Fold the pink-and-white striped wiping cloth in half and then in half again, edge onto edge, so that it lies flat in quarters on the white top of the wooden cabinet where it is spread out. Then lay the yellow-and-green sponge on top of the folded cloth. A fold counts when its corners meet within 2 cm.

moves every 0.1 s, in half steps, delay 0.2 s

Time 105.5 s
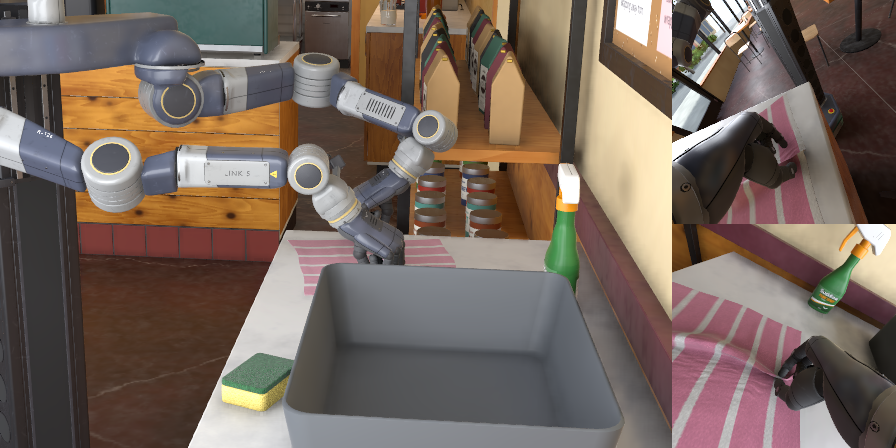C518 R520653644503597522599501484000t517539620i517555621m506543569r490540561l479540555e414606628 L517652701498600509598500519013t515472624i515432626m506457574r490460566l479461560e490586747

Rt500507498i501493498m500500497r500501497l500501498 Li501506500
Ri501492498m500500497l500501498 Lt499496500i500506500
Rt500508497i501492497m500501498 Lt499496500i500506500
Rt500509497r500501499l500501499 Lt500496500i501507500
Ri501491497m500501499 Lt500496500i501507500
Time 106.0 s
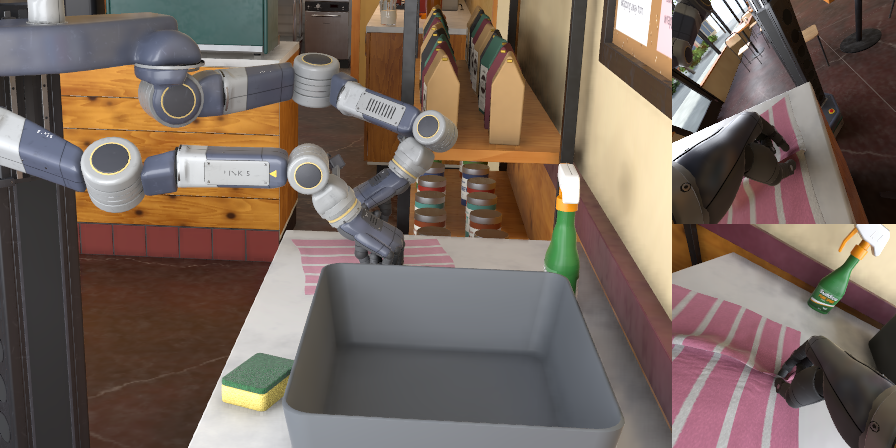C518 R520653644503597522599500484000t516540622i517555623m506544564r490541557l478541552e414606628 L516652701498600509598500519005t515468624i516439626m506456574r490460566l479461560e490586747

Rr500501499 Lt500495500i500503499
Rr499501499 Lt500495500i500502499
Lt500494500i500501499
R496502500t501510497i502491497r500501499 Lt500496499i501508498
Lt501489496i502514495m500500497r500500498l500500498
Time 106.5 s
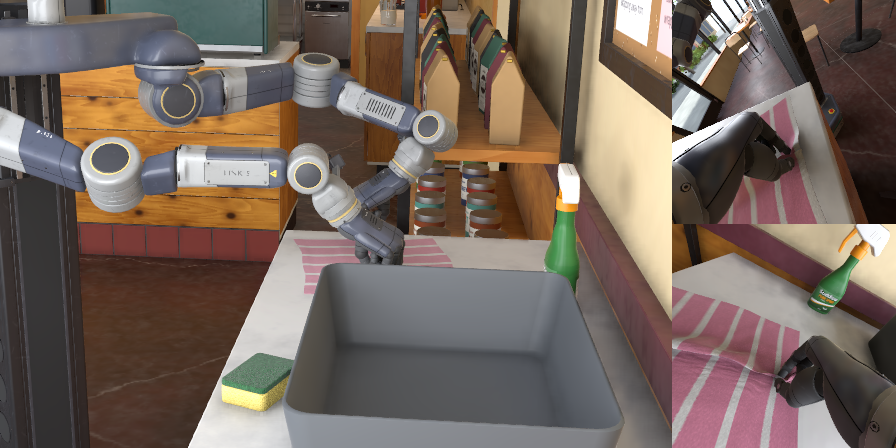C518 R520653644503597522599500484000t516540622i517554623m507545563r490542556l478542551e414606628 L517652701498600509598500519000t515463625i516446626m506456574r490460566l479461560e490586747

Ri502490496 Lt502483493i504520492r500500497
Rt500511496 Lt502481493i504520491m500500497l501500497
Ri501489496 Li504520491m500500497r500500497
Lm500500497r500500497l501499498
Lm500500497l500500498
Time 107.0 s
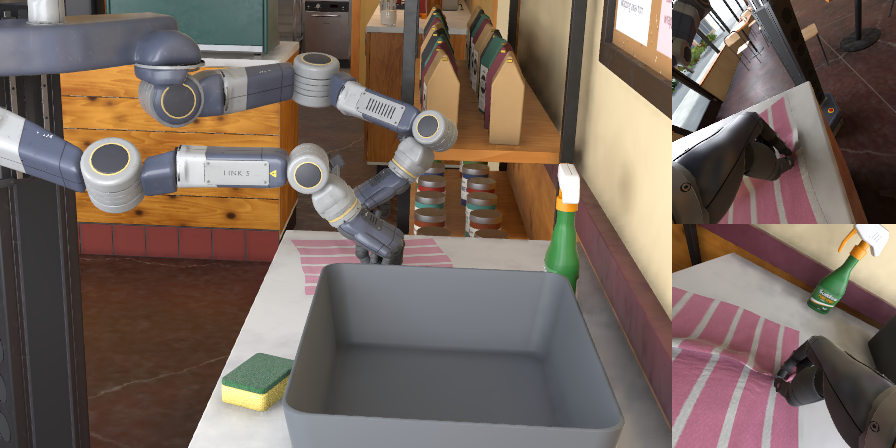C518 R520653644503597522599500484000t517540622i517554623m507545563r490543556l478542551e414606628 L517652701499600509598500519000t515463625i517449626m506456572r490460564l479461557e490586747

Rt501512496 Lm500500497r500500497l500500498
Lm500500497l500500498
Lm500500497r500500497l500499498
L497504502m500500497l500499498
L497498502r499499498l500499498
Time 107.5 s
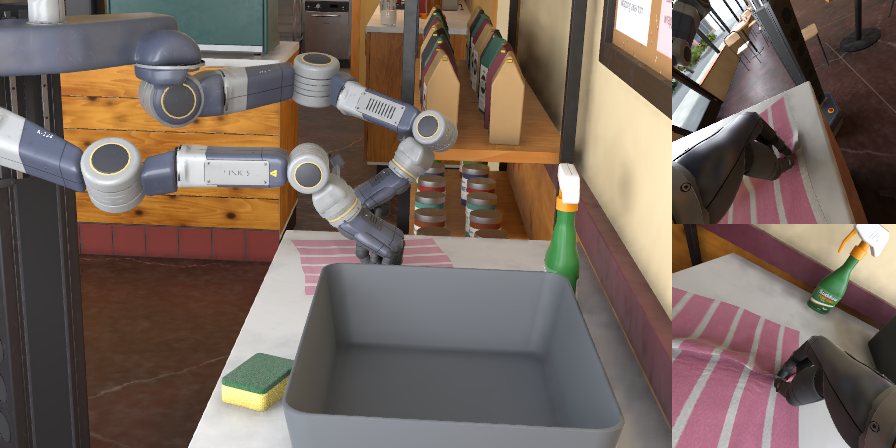C518 R520653644503597522599500484000t516540623i516554624m507545563r490543556l478542551e414606628 L517652701499600509598500519000t515462624i517448626m506456567r491460560l479460554e490586747

Ri502488495 L497492499m500499498
L496490500t501489496i502512495m500500501r500500501l500500501
L493494500502500499500t501502499i500497499m500500506r500502503l500501503
L491496501t500511500i499486500m500501509r500500505l501502507
L490498499t500513500i499484499m500500509r500500505
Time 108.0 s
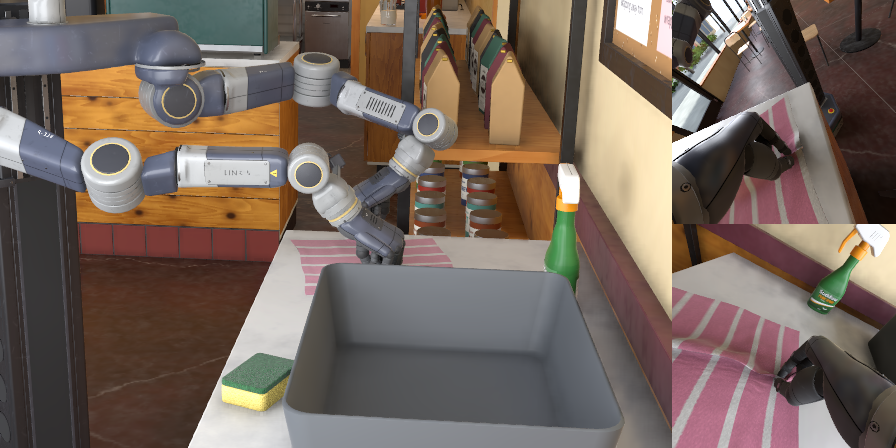C518 R520653644503597522599500484000t516540623i516554624m507545563r490543556l478542551e414606628 L517651702498600509598500519000t515462624i516448626m506456564r490459557l478459552e490585748

Lm500500505
L493500500t500504500i499495500r500500502l500500502
L494502501r500500502
L496506500r500500502
L497508499
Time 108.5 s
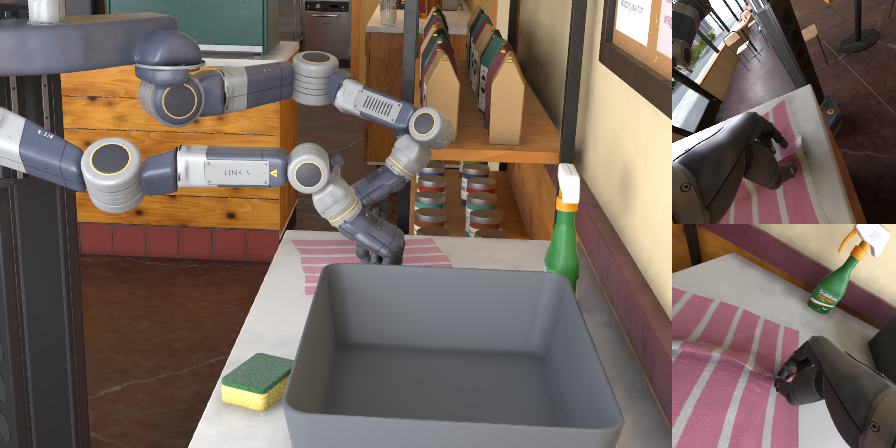C518 R520653644503597522599500484000t516540623i516554624m507545563r490543556l478542551e414606628 L515651701499600510598499519015t515474624i515432625m506456574r490460564l479461559e490585749

L499508498
hold
L498504501t500499500i500501500
Lt500493499i501507499m500500499r500500499l500500499
Lt501487497i502513497m500500497r500500497l501500497
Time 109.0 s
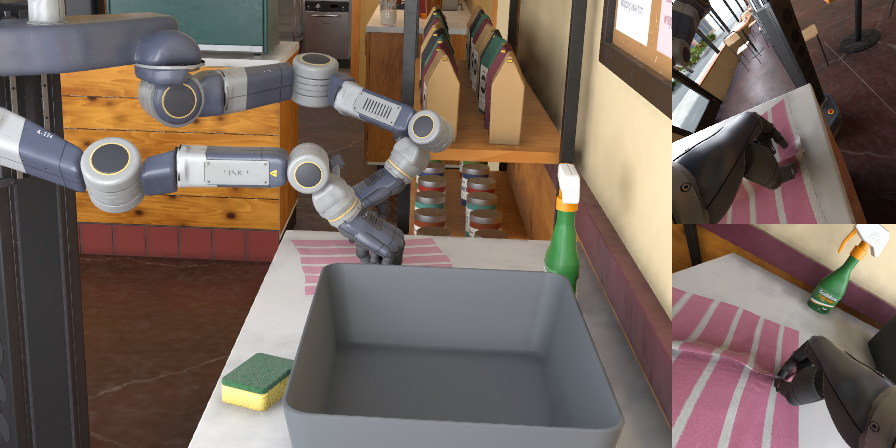C518 R520653644503597522599500484000t516540623i516554624m507545563r490543556l478542551e414606628 L515652701498600510598500519015t515474624i515432625m506456574r490460566l479461560e490586749

Lt501485496i502515496
Lt501492498i501507498m500500497r500500497
Lt500499500i500499500m500500497r500500497l501500497
L497500499t499502501i499498501m500500497
Lt499503502i499497502m500500497r500500497
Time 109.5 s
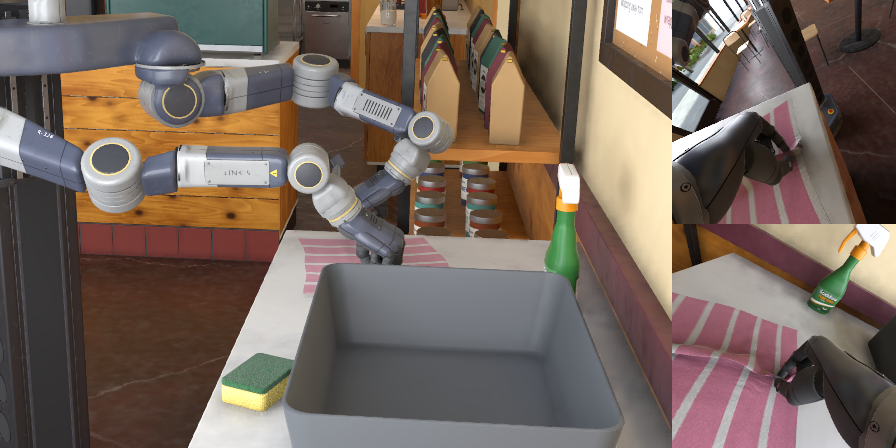C518 R520653644503597522599500484000t516540623i516554624m507545563r490543556l478542551e414606628 L515653702499600510598500519000t516461621i517445622m506456571r490460562l479461557e490586749

Lt499504502i499496502l500500499
Lt499511503i498490503m500500499r500499500
Lt499525503i498476503m500501503r500499504l500500502
Lt499534502i498467502m500502504r500501504l500499504
Lt500531500i500468500m500502504
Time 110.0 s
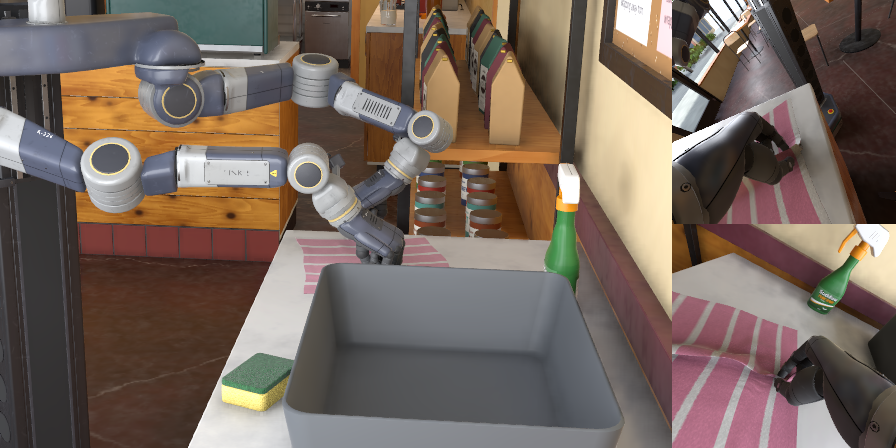C518 R520653644503597522599500484000t516540623i516554624m507545563r490543556l478542551e414606628 L515653701499600510598499519003t515466624i516440625m507456567r491460560l479461554e490586749

Lt500524498i500474498m500499504r500500502l500500503
Lt500509499i501482497
L498504501499500498500t500503499r500500502
Lt500496500i500504500r499499501
Lt500488501i500518502m500500498r499499499l500500498
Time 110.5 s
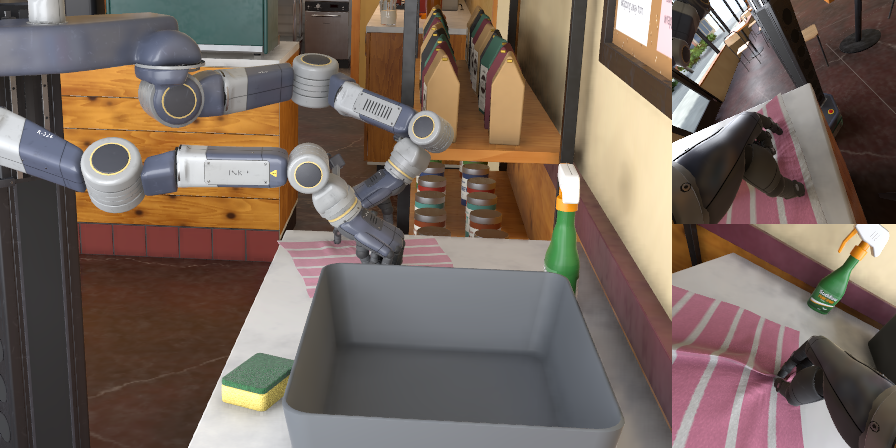C518 R520653644503597522599500484000t516540623i516554624m507545563r490543556l478542551e414606628 L515653701498600510598500519058t515502624i515400624m507457574r491460564l479461559e490586749

Lt501481501i501525502m500500497r500500497
Lt501485500i501518501m500500497r500500497l501500497
Lt500493500i500510500m500500497r500500497
Lt500496499i500507499m500500497r500500497l501499498
Lm500500497l500500498
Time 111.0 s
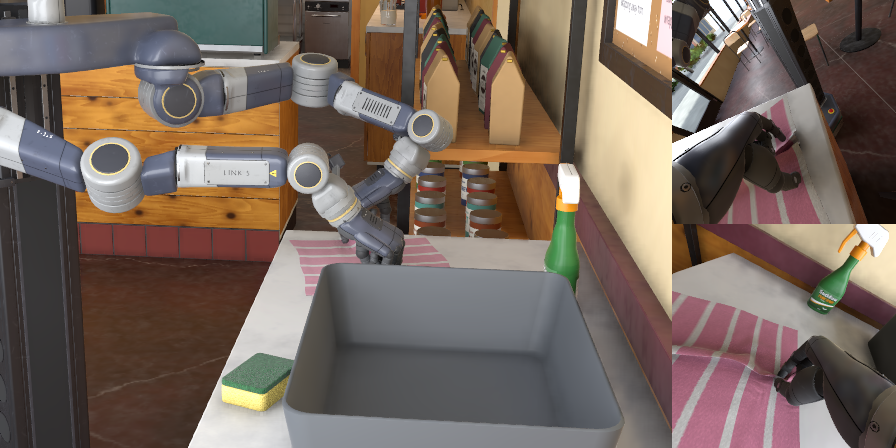C518 R520653644504597522599500484000t516540623i516554624m507545563r490543556l478542551e414606628 L515652701499600509598500519033t516486625i516419626m507457571r490460562l479461556e489586749

Lm500500497r500499498l500500498
Lt500498500l500499499
L497504499m500499500r500499500l500499500
L497502499502500492500i500501500m500500502r500500501l500500501
L494500499503500486500t499500500i499499500m500500505r500500503l500500503
L492500498503500489500t499501500i499498500m500500506r500500504l500500503e494486509
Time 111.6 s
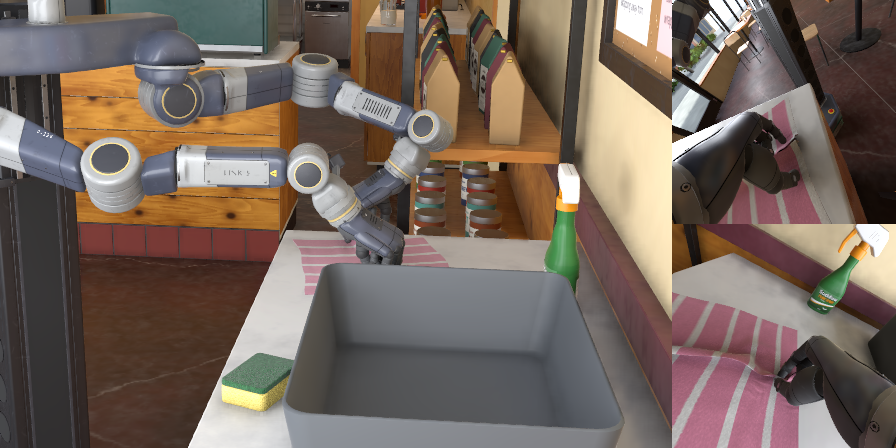C518 R520653644503597522599500484000t516540623i516554624m507545563r490543556l478542551e414606628 L515652701499600509598500519029t516484624i516424625m507456567r490459559l479460554e489586749

L487502498m500500505r500500504l500500503
L480502498t500501500i500496501
L474502495r500500502
L471502494i500495501r500500502l500501501
L469502496
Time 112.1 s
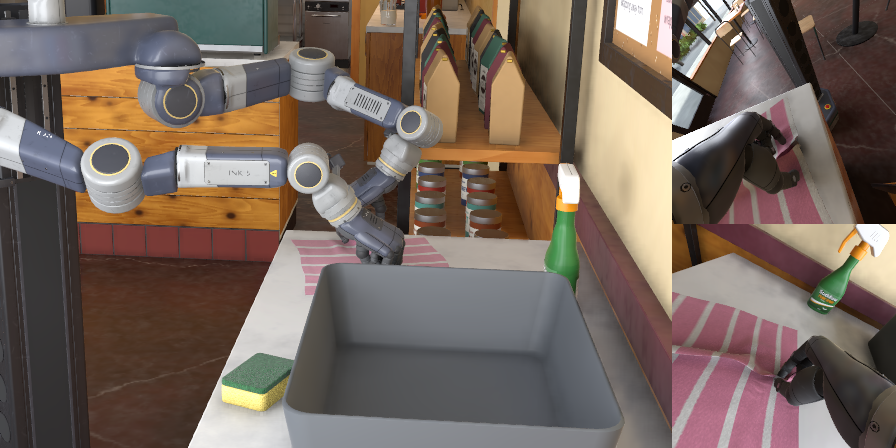C518 R520653644503597522599500484000t516540623i516554624m507545563r490543556l478542551e414606628 L512652701505599511598493519029t515484624i515425625m507456574r490460564l478460558e488584752

L474504495i499495501
L479504496i499495501l501500501
L486504497
L493504500i499494500
L497504499499500498500
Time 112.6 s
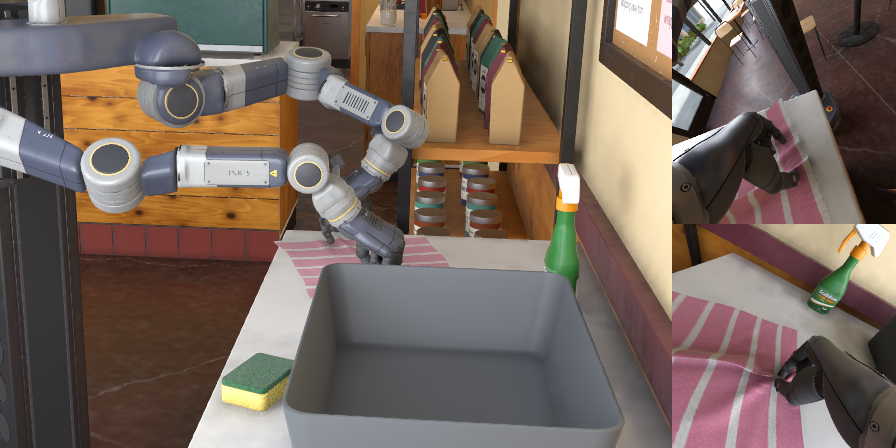C518 R520653644503597522599500484000t516540623i516554624m507545563r490543556l478542551e414606628 L506652700505599511598493519029t515484624i515423626m507456574r490460566l478461559e486584754

Le500498500
Li500495500
hold
hold
L497496499i500497500
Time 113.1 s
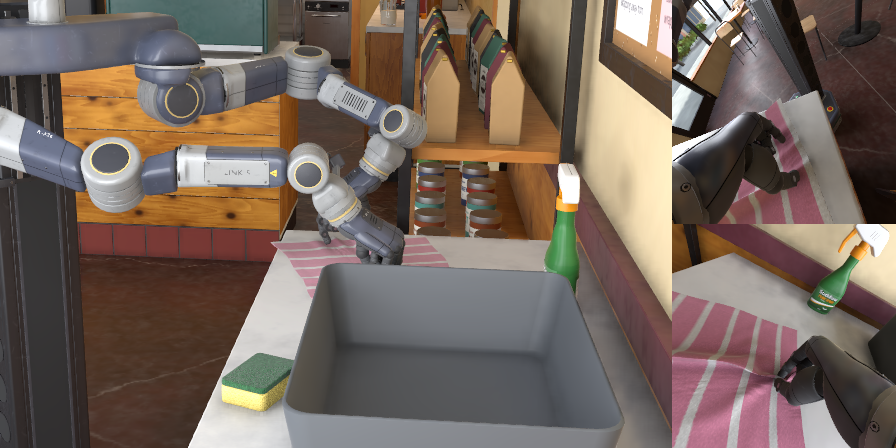C518 R520653644503597522599500484000t516540623i516554624m507545563r490543556l478542551e414606628 L506652700505599510598493519031t515484624i515421625m507456574r490460566l479461560e486583755

L498486501t500497500i500501500
L501486502500500500500t500495500i500509500
L506492499499500503500i500511500
L511498495500500507500t500496500i500505500
L514500496498500508500t500498500i500502500
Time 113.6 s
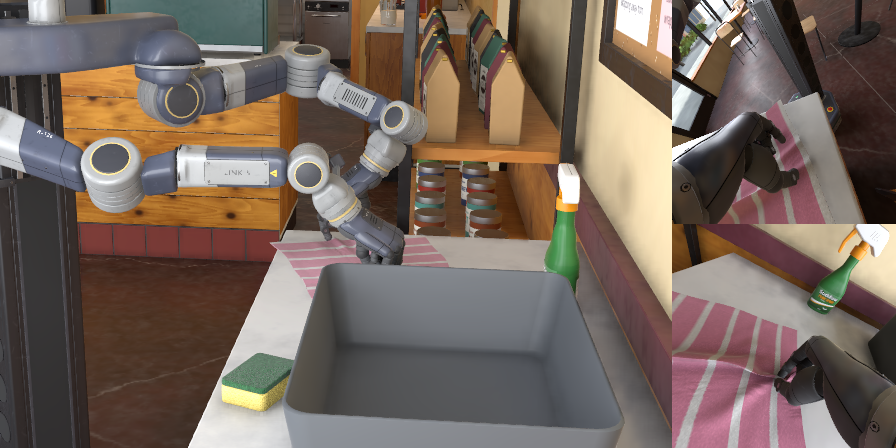C518 R520653644503597522599500484000t516540623i516554624m507545563r490543556l478542551e414606628 L506650700505599510598493519026t515481624i515424625m507456574r490460566l479461560e486582755

L511502498498500508500t500491499i501508499m500500499r500500498l500500499
L507502500t500500499i500502500m500500501r499500500l500501500
L503506501t500494499i501508499m500500499r500500499l500500499
L499510498500500500500t500503500i500497500m500500501r500500501l500500501
L499512498t500502501e505502492
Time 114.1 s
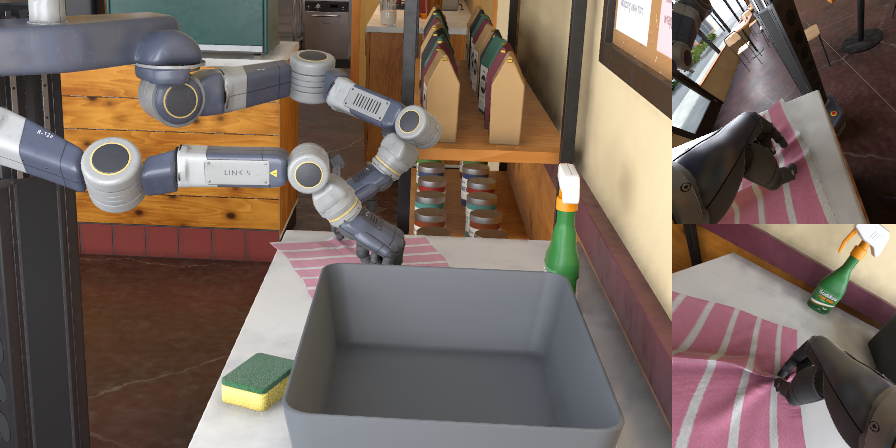C518 R520653644503597522599500484000t516540623i516554624m507545563r490543556l478542551e414606628 L509650699499600509598499519017t515476624i515431625m507457574r490460566l479461559e488585751

L497510499t500503501
L498506501
hold
hold
Lt500497501i499501501
Lt500495500i500503500
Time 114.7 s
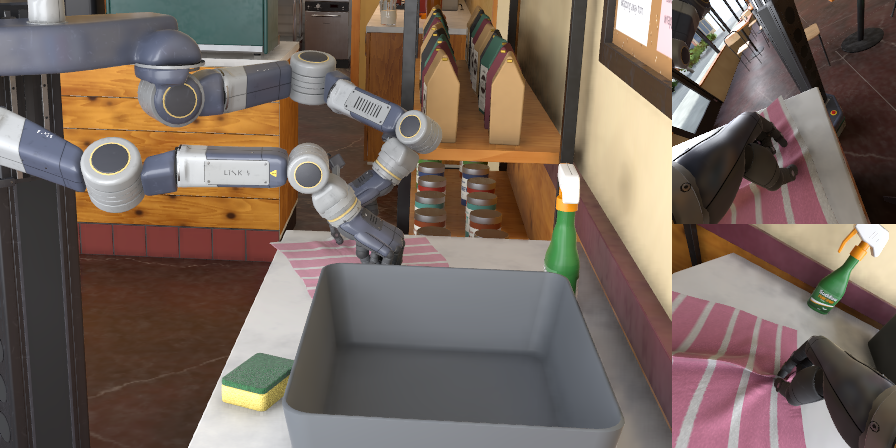C518 R520653644503597522599500484000t516540623i516554624m507545563r490543556l478542551e414606628 L509652699499600509598500519018t515476624i516430625m507456574r490460566l479461560e489585751

Lt500495500
Lt500494500i500505500
hold
hold
Lt500496499i500503499
Lt500490497i501509498m500500498r500500498l500500498
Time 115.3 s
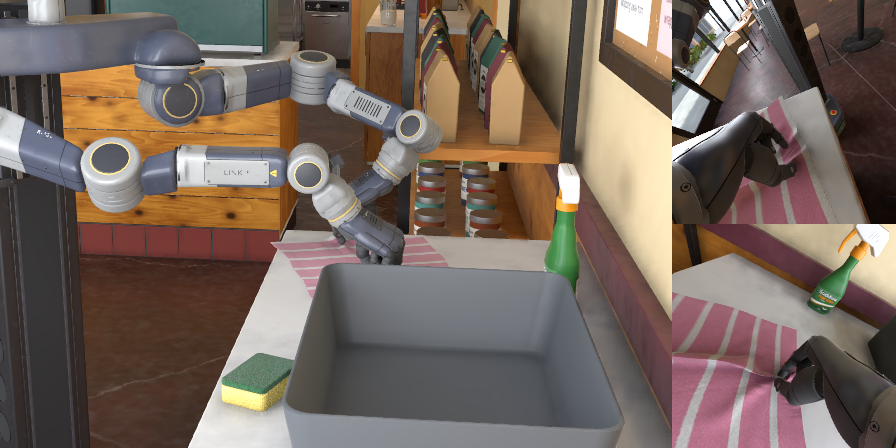C518 R520653644503597522599500484000t516540623i516554624m507545563r490543556l478542551e414606628 L509652699499600509598499519011t515471625i515434625m507456574r490460566l479461560e489585750

Lt501484495i502515496m500500497r500500497
Lt501485495i502515495m500500497l501500497
Lt501489496m500500497r500500497l501499497
Lt501494498i501504499m500500497r500500497
Lt500497499i500502500m500500497r500500497l500500498
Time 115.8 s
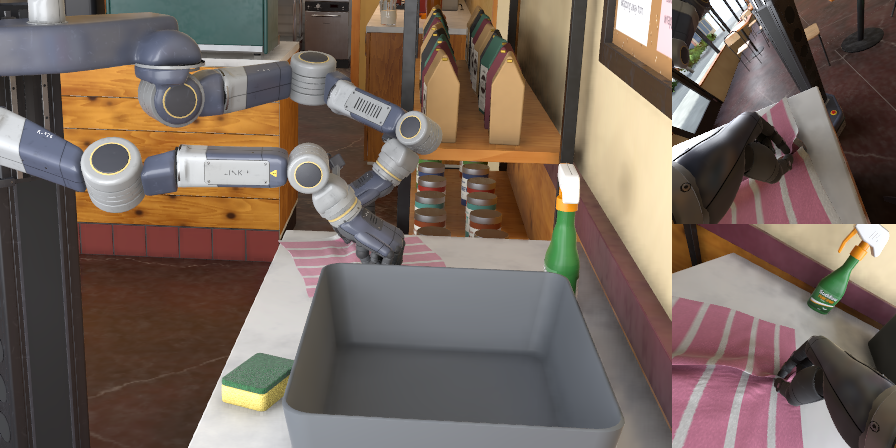C518 R520653644503597522599500484000t516540623i516554624m507545563r490543556l478542551e414606628 L509653699499600509598500519000t516460622i517446622m507456572r490460564l479461558e489585750

Lt500499500i500500501m500500497r500500497l500500498
Lt500500501i500498501m500500497l500500498
Lm500500497r500499498l500499498
Lt500495499i500504499m500499498
Lt501489496i501510496m500499498r499499499l500499499
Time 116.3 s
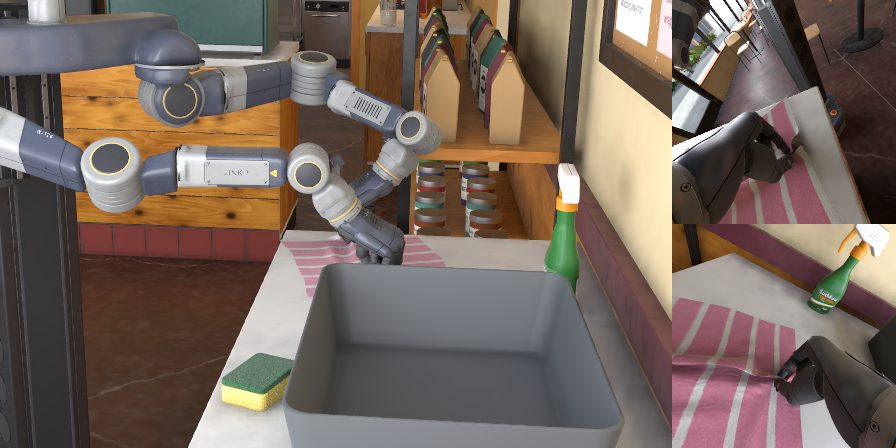C518 R520653644503597522599500484000t516540623i516554624m507545563r490543556l478542551e414606628 L509653699499600509598500519000t516460622i517446623m507456567r490460560l479460554e489585750

Li502511496r499499498l500499499
Lt501489496m500500498l500499498
Lr500499498
Lr500499499
R496502500 L497502502
R497490499 L496490505
R497474499 L497476507
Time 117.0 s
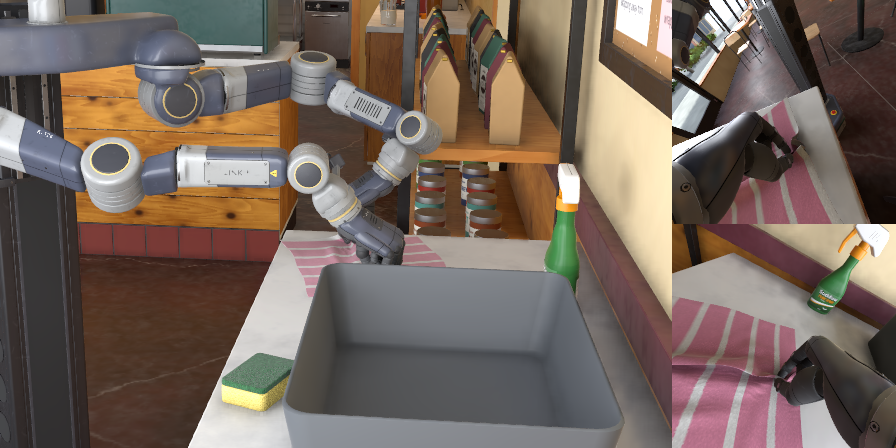C518 R520653644503597522599500484000t516540623i516554624m507545563r490543556l478542551e414606628 L509653699499600509598500519000t516459623i517445624m507455563r490458556l478458551e489585750

R503454498500500496500t500510497i501491497 L504456502499500498500t501489496i501511496
R507442493502500492500t500505499i501496499 L511442495500500493500e502468492
R512438485504502483500t499503499i500497499 L523438488501502486500t501488496e502458487
R516436481504506476500t500504499i501496499 L534438484500506477500i502512495e505456481
R516442476503508475500m500500501r500500501 L544442480500508474500r500499499
